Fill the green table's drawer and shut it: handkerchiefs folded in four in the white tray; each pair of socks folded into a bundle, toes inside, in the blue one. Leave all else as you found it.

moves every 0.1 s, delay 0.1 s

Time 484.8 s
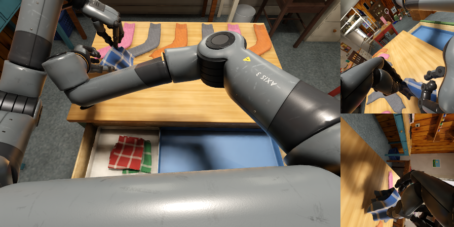C563 R441605360545567559421500561058t517509624i527583625m506583625r487540566e528559317 L453596373500600500400500498000t516465624i524450625m506452625r486457556e411580296 E497563

Rt500501500i500500499m500500499r500500501
Ri500503500m500503500r500500501
hold
hold
Ri500501500
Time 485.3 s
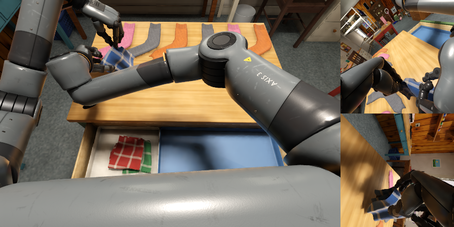C563 R441606360545567559421500561055t517511624i527582625m506583624r487540567e529560317 L453596373500600500400500498000t516465624i524450625m506452625r486457556e411580296 E497563

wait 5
Rt500503500i500497500m500497500
Rt500505500i500495500m500495500
hold
Rt500504500i500495500m500495500
Rt500504500i500495500m500495500
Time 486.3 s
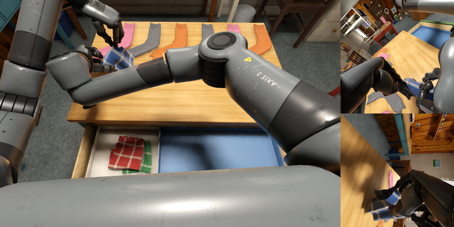C563 R441606360545567559421500561047t517515624i526579625m506579624r487540567e529560317 L453596373500600500400500498000t516465624i524450625m506452625r486457556e411580296 E497563

Ri500495500
Rt500504500i500495500m500496500
Rt500504500i500496500m500496500
Rt500505500i500496500m500496500
Rt500505500i500496500m500496500
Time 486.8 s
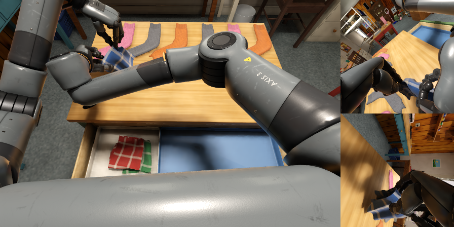C563 R441606360545567559421500561034t517521624i526571625m506571624r487540567e529560317 L453596373500600500400500498000t516465624i524450625m506452625r486457556e411580296 E497563

Rt500505499i500496500m500496500
Rt500505499i500496500m500496500
Rt500505500i500496500m500496500
Ri500496500m500496500
Rt500503500i500495500m500496500
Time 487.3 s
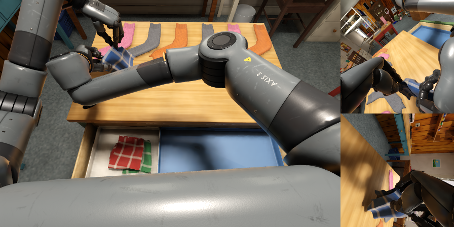C563 R441606360545567559421500561022t517527623i525566625m506566624r487540567e529560317 L453596373500600500400500498000t516465624i524450625m506452625r486457556e411580296 E497563

Rt500504500i500495500m500496500
Rt500504500i500495500m500496500
Rt500504500i500495500m500496500
Rt500504500i500495500m500495500
Rt500504500i500495500m500495500
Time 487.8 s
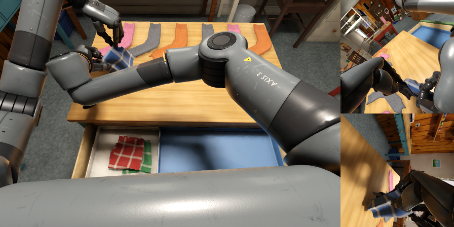C563 R441606360545567559421500561009t517533624i524558625m506559624r487540567e529560317 L453596373500600500400500498000t516465624i524450625m506452625r486457556e411580296 E497563

Rt500504500i499495500m500495500
Rt500505500i499494500m500495500
Rt500505500i499494499m500495500
Rt500506500i499494499m500495500
Rt500502499m500494499
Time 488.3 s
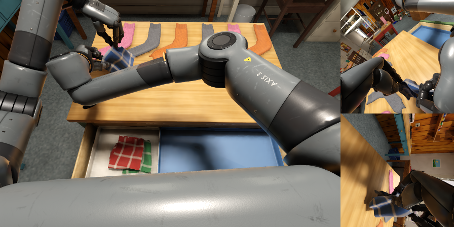C563 R441606360545567559421500561000t517536625i524552625m506553625r487540567e529560317 L453596373500600500400500498000t516465624i524450625m506452625r486457556e411580296 E497563

Rt501510497i500494498m500496498
Rt502520493i499489496m500492495r500500497
Rt503529489i499485494m500489493
Rt503529488m500488493r500500497
Rr500500497
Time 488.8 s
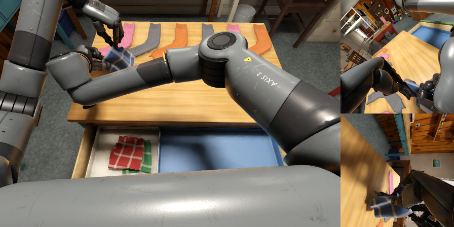C563 R441606360545567559421500561000t516536625i524551625m506551625r487540564e529560317 L453596373500600500400500498000t516465624i524450625m506452625r486457556e411580296 E497563

Rr500500497
Rr500500497
Rr500500497
hold
Rr500501497
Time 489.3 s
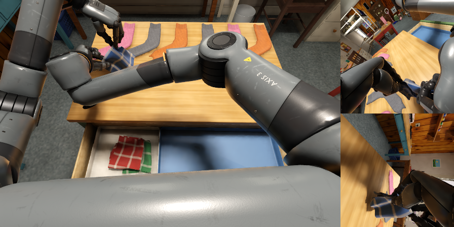C563 R441606360545567559421500561000t516536625i524551625m506551625r487541559e529560317 L453596373500600500400500498000t516465624i524450625m506452625r486457556e411580296 E497563

R501498499499498501500
R502496498497497501500 L500499501
R504495498496496501500r500501499 L501499502
R504495498495496502500 L501499502
R504495497494495502500r500501499
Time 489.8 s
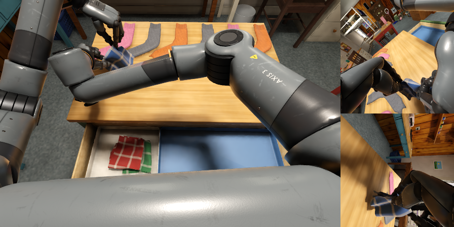C563 R442605360541570558418502557000t516536625i524551625m506551625r487542557e532559318 L453596374500600500400500498000t516465624i524450625m506452625r486457556e412580297 E497563

R504494497494495502500 L500498500
R504493496494495502500
R505493495494495503500 L501498499500501500500
R506492495494494503500
R507493494494494502500e517495505 L501500498e495497499
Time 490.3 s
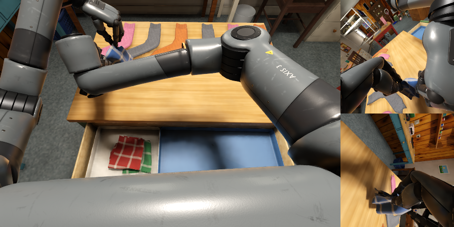C563 R445601357532579552412504547000t516536625i524551625m506551625r486543556e542559321 L453595374500600500400500499000t516465624i524450625m506452625r486457556e412579297 E497563

R507493494493493502500 L501500497e492496498
R506492493492493503500 L500499496e492497497
R506492493492493503500 L500499495500501500500
R507492493493493503500 L501500494
R508493492492493503500 L501500494
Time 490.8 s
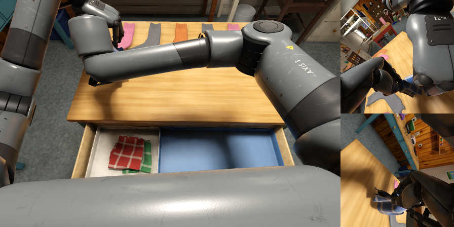C563 R448597353522587545406505535000t516536625i524551625m506551625r486543556e551557323 L454595372500600500400500500000t516465624i524450625m506452625r486457556e409578296 E497563

R508494492492493503500 L501500493
R507494491492492503500 L502500491
R507494491491492503500 L502500491
R507494491491492503500 L502499490500501500500
R507495490491492503500 L503500490
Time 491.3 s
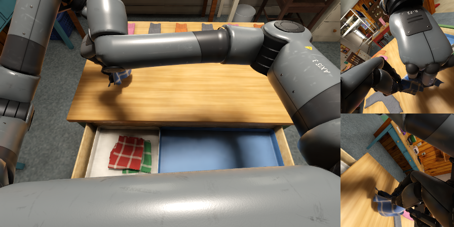C563 R451595348511594533402505520000t516536625i524550625m506551625r486543556e559557323 L454595367500600500400500500000t516465624i524450625m506452625r486457556e407581293 E497563

R507496489492492503500 L503500489
R507497490491493503500 L503499489
R507498489491493503500 L504500488500501500500e494502493
R507497490492493503500 L504500488e491499492
R507498489493493503500 L504500487e490498492
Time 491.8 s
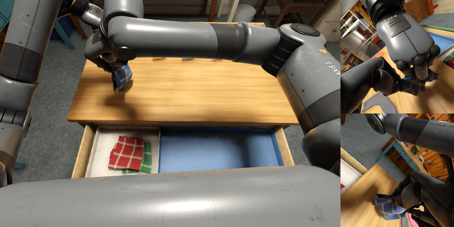C563 R455594341502598518400501505000t516536625i524550625m506551625r486543556e566559322 L456595361500600500400500501000t516465624i524450625m506452625r486457556e404582289 E497563

R506499487495495502500 L504501486e490499491
R506500486498497500500 L505500485500499500500
R506500484499498500500 L505500484
R506500482 L505500482499499500500
R506500480500499500500 L506500480499499500500
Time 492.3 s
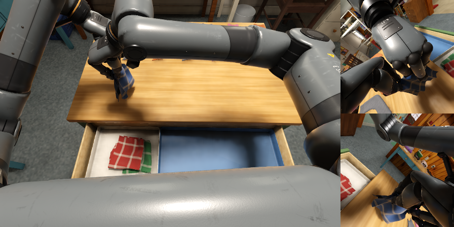C563 R458594334500599514400500500000t516536625i524550625m506551625r486543556e570560321 L458595354500600500400500500000t516465624i524450625m506452625r486457556e401583285 E497563

R506500479500499499500 L506500479500499500500
R507500478500499499500 L505501478500499500500
R506500478500499500500 L505501477
R506501477e507500498 L505501477500499500500
R506500477499499500500 L506500477
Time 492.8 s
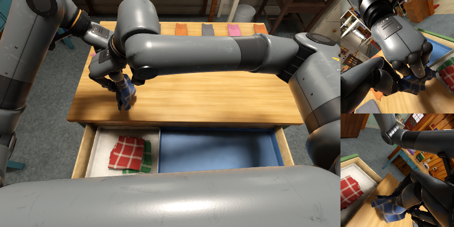C563 R462594322499599514400500498000t516536625i524550625m506551625r486543556e575562319 L462595341500600501400500497000t516465624i524450625m506452625r486457556e397587276 E497563

R506500477499498499500 L506500477499499500500
R505501477 L505501477
R505501478500499500500 L505501478
R505500479 L505501479500499499500
R505500480500499500500 L505501480
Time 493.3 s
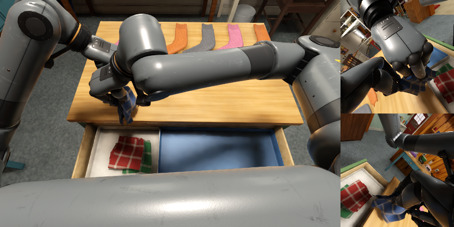C563 R464594311499599513400500496000t516536625i524550625m506551625r486543556e577562318 L464595330500600500400500496000t516465624i524450625m506452625r486457556e395589270 E497563

R505501481 L505501480
R504501482 L504501482
R504501483500499500500 L504501484499499500500
R503500486 L503501486
R502500492 L502500492
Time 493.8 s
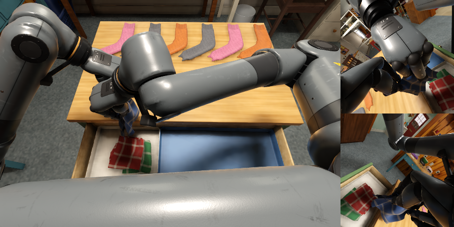C563 R467594300499599514400500494000t516536625i524550625m506551625r486543556e578564317 L467596320500600500400500494000t516465624i524450625m506452625r486457556e393591262 E497563

hold
L500500500
hold
hold
hold
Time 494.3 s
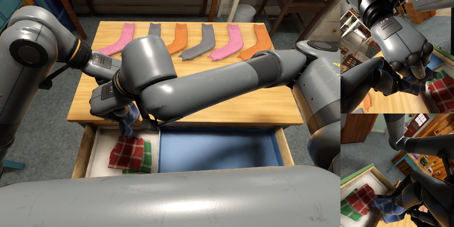C563 R467594300499599514400500494000t516536625i524550625m506551625r486543556e577564317 L467596319500600500400500494000t516465624i524450625m506452625r486457556e393591262 E497563

hold
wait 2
B494500497
B480500490
B465501482
R501498494 B457501476
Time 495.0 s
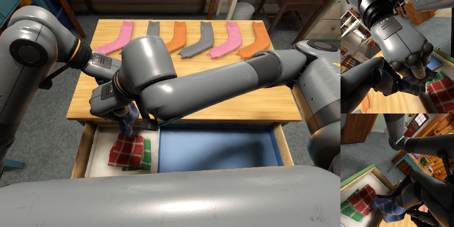C563 R467595299499599513400500494000t516536625i524550625m506551625r486543556e577564318 L467596319501600499400500494000t516465624i524450625m506452625r486457556e393591261 E497563

R502498495 L502497495501500501500 B459501478
L501500500 B471501484
L499502505500500500500 B487500493
L498503506
hold
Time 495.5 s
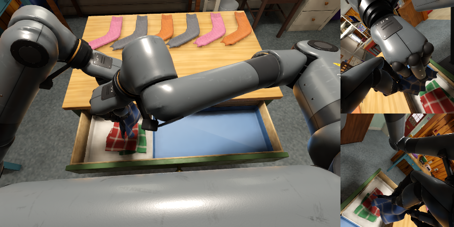C563 R467594300499599514400500494000t516536625i524550625m506551625r486543556e578564317 L467596319500600500400500494000t516465624i524450625m506452625r486457556e393591262 E497563

hold
hold
R500499498
hold
hold
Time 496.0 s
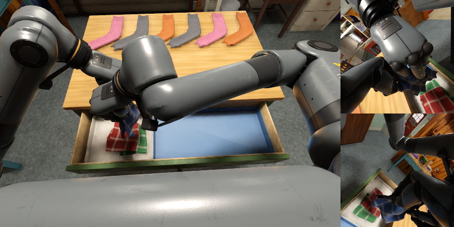C563 R467594300499599514400500494000t516536625i524550625m506551625r486543556e578564317 L467596319500600500400500494000t516465624i524450625m506452625r486457556e393591262 E497563

hold
hold
hold
hold
R502504500 L502504500
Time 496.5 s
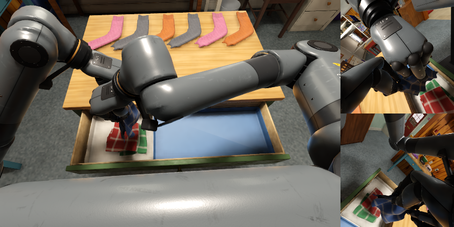C563 R467594300499599514400500494000t516536625i524550625m506551625r486543556e578564318 L467596319500600500400500494000t516465624i524450625m506452625r486457556e393591262 E497563

R504508500 L504507500
R505510500501500499500 L505510500501500499500
R505510500 L505510500
R505511499501500499500 L505511500501500499500
R505513499501500499500 L505513500501500499500
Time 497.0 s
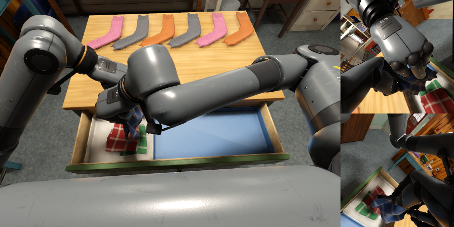C563 R469599300500599514400501494000t516536625i524550625m506551625r486543556e580566316 L469600319501600501400501494000t516465624i524450625m506452625r486457556e393592261 E497563

R505514500 L504513500501500499500
R505514500501500499500 L504514500501500499500
R504514500502500499500 L504514500502500499500
R503515500502500499500 L504515500502500499500
R502516500501500499500 L503515500501500499500
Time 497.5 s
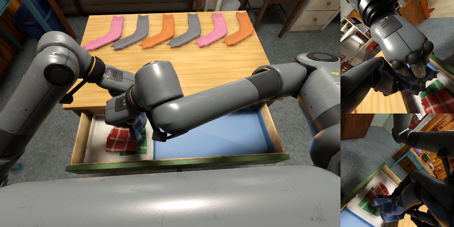C563 R472607300502599517400503494000t516536625i524550625m506551625r486543556e582570314 L471608319503600503400503494000t516465624i524450625m506452625r486457556e394595256 E497563

R502517499501500499500 L502516500501500499500
R502516499501500499500 L501516500502500499500
R502516499502500499500 L501516500502500498500
R501516499502500499500 L501516500
R500516500501500498500 L501516500501500499500
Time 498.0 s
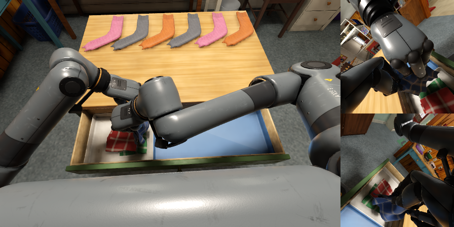C563 R473616300504598520400505494000t516536625i524550625m506551625r486543556e583574312 L472617319505600506400505494000t516465624i524450625m506452625r486457556e395597251 E497563

R500517500501500498500 L500516500502500499500
R500517499502500499500 L499517500502500498500
R498517499501500497500 L498516500501500497500
R495516499501500495500 L496516500501500495500
R491515499501500493500 L491516500501500493500e503504481
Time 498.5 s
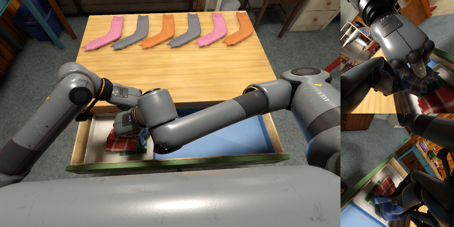C563 R472624300508597521401509494000t516536625i524550625m506551625r486543556e581577311 L472625320509599508401509494000t516464624i524450625m506452625r486457556e395598247 E497563

R488514499500500493500 L488515500500500492500
R487513498500500493500 L487513499500500493500
R487511498500500494500 L487511499501500495500
R486509499500500495500 L486510500501500496500
R485508499500500496500 L485509500500500495500
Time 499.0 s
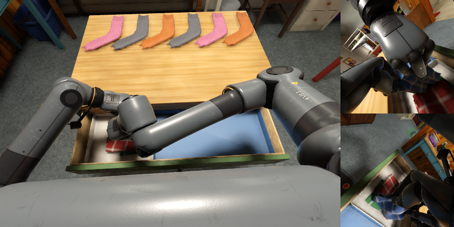C563 R466631299520595522403522495000t516536625i524550625m506551625r486543556e569579313 L466632319521597509402521494000t516464624i524450625m506452625r486457556e396599237 E497563

R485508498500500496500 L485509500500500495500
R486508498500500496500 L486509500500500496500
R487508498500500497500 L487508500500500497500
R488508499 L488508499
R489507499500500499500 L489508500500500499500
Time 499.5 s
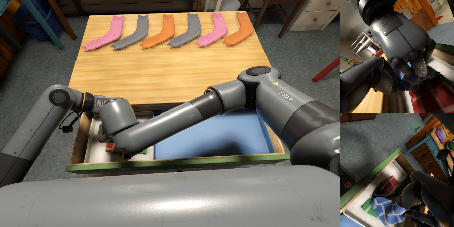C563 R459636299527594522404529495000t516536625i524550625m506551625r486543556e555580314 L458637319528596509404529494000t516464624i524450625m506452625r486457556e396598232 E497563

R490507499 L490508500500500499500
R491506499501500499500 L491507500
R492506499 L492506500500500499500
R492505499500500499500 L493506500
R493505499 L494505500
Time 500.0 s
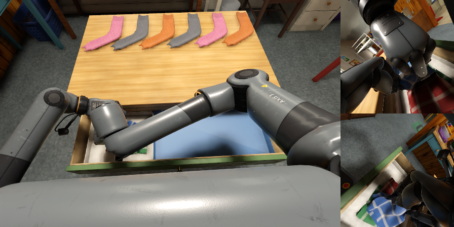C563 R454640299529593523405531495000t516536625i524550625m506551625r486543556e549581313 L453641318530595509405531494000t516464624i524450625m506452625r486457556e396598231 E497563

L496503500
hold
L500500500
hold
hold
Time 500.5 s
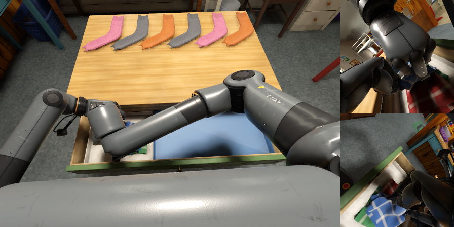C563 R453641299529593523405531495000t516536625i524550625m506551625r486543556e548582313 L452642318530595509405531494000t516464624i524450625m506452625r486457556e396598231 E497563

hold
R499500499
R498501499 L498502500
R496503499 L496504500
R494505499 L494505500
R493506499 L493505500
R492506499 L492506500
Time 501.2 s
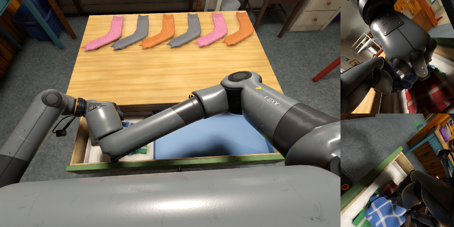C563 R451642298529593523405531495000t516536625i524550625m506552625r486543556e547582312 L450643318530595509405531494000t516464624i524450625m506452625r486457556e396598230 E497563

R492506499 L491507500
R491507499 L491508500
R491507499 L491508500
R491508499 L492508501
R492508499500500501500 L492508501
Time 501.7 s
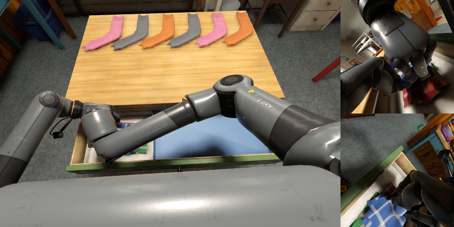C563 R446646298529593523405531495000t516536625i524550625m506552625r486543556e542583310 L446647318530595509405531494000t516464624i524450625m506452625r486457556e396598230 E497563

R493507499 L493508500
R494507499500500501500 L494507500501500501500
R495506499 L495506500
R496505499500500501500 L496505500500500501500
L497503501
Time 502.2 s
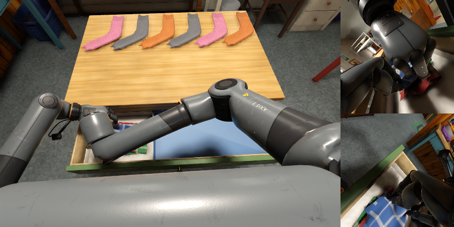C563 R443650298528593523405530495000t516536625i524550625m506552625r486543556e539585308 L442651318529595509405530495000t516464624i524450625m506452625r486457556e396598230 E497563

L499501501
hold
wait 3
R499499500t503526490i499489495m500490494r500500501 L499500500t503476490i499512495m500509494r500500501
R498499500t502513495i500499498m500500497r500499504 L498500500t502488495i500498500m500498497r500501504
R497499500500500501500t501497498i501511500m500510499r500497507 L497499500500500501500t501503498i501489500m500485500r500500507
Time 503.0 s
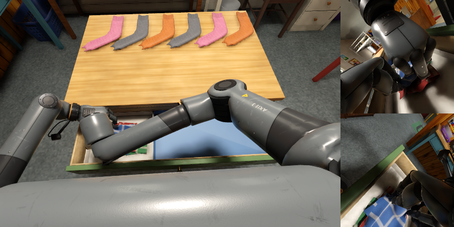C563 R442650298527593523405529495000t516537624i524552625m506553625r487542557e539585308 L441652318529595509405529494000t516464624i524449625m506451625r487458558e396598230 E497563

R496499500t501491500i501515501m500513500r500499506 L497499500t501509500i501485501m500483500r500502509
R496499500t501488500i501515500m500513501r500500506 L497499500t500513501i502482501m500484501
R497499500t500492501i501508500m500507501r500500504 L496500500t500508501i501492499m500493500
R497499500500500501500t500497500i500502499m500502500 L496500500500500501500
R497499500 L497499500i500502499m500501500
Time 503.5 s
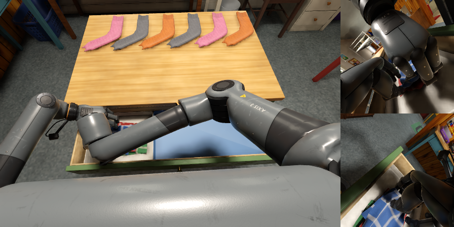C563 R440650298526594522404528494024t517527624i525567625m506567625r487540566e537585308 L439651318528596509404528494024t517473624i525433625m506433624r487460567e395597230 E497563

R497500500i500499500m500499500 L498499499i500501500
R497500500 L498499499t500499500
L498500500
L499500500
hold
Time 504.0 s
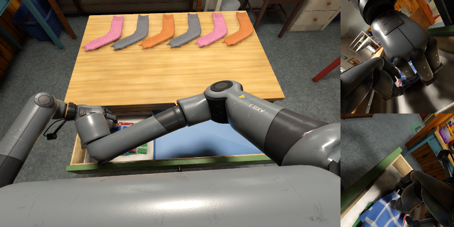C563 R439650298526594522404528495023t517527624i525566625m506566625r487540566e537585307 L438651318527596509404528494022t517473624i525434625m506434625r487460567e395597230 E497563

hold
R499496499500500501500 L499497500500500501500
R498493500500500502500 L498493500500500502500
R497491500500500503500 L497491500500500503500
R497490500500500503500 L498490499500500503500
R498488500500500503500e503495504 L498488499500500503500
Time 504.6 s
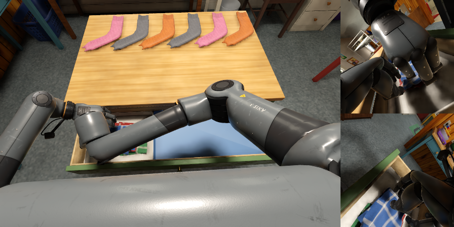C563 R438648298523595522403525494023t517527624i525566625m506566625r487540566e537585308 L437649318525596509403525494022t517472624i525434625m506434625r487460567e394595229 E497563

R499487500500500503500 L498487499499500503500
R499486500500500504500 L500486500499500504500
R500486500499500504500 L501486501499500504500
R501486500499500504500 L501486500500500504500
R501486499499500504500 L502486500500500504500
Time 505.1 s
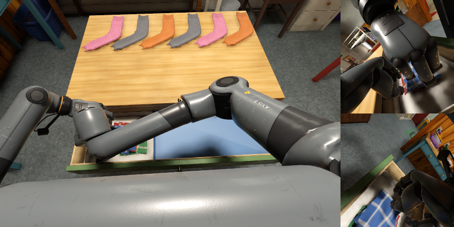C563 R437641298517596522402519494023t517527624i525566625m506566625r487540566e540584309 L436642317518598508402519494022t517472624i525434625m506434625r487460567e391592229 E497563

R502486499499500504500 L502486499499500504500
R503487499499500503500 L502487500499500503500
R503488499500500503500 L503488500499500503500
R503488500500500503500 L503489500499500503500
R502490499499500503500 L503490500499500503500
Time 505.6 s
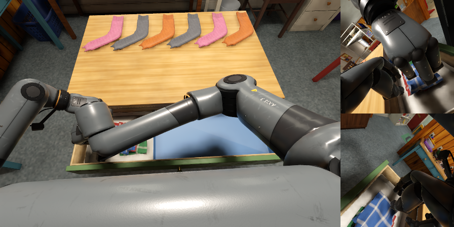C563 R438633297510597521401511494023t517527624i525566625m506566625r487540566e545583311 L437634317511599506401511494022t517472624i525434625m506434625r487460567e388589231 E497563

R502492499 L502492500500500502500
R502496500500500501500 L502495500
R501498500
hold
hold
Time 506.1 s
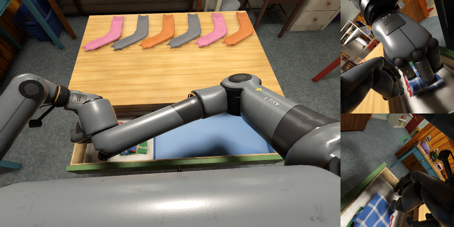C563 R439630297507598520401509494023t517527624i525566625m506566625r487540566e546583311 L438632317509599506401509494022t517472624i525434625m506434625r487460567e388589231 E497563

hold
hold
hold
R499500500
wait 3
R506490498t500495500i501505500m500506500 L500494502t500506500i501495500m500494500
R511480497t500489500i501511500m500511500 L500487504t500510500i501490500m500490500
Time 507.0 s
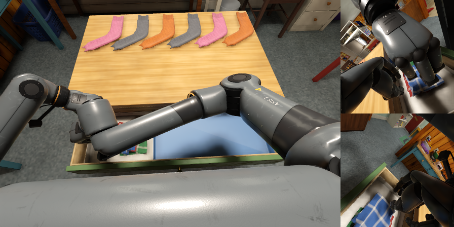C563 R438630297507598520401509494023t517527624i525566625m506566625r487540566e547583312 L438631317509599506401509494022t517472624i525434625m506434625r487460567e388589232 E497563

R515475498t500485500i501516500m500516500 L500483505
R517475499t500483500i502517500m500517500 L500483506
R519475500 L499482507
R521477500 L499481508
R525482502500501500500 L500483509
